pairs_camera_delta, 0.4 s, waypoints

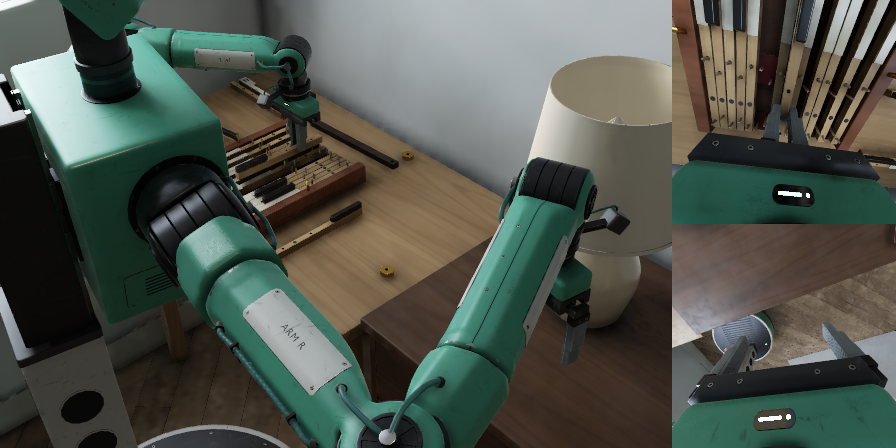R 258 130 1063, 5 79 61, 49 51 -71, 110. L -83 -178 1834, 3 80 60, -64 -44 63, 11. Base. Camera 1824, -5 -79 -61

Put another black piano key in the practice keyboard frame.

R: position x=+0 y=+0 z=+0 | L: position x=+1 y=+7 z=+6 rotation rx=+0.3 ry=+0.2 rz=-0.3 grip=-11
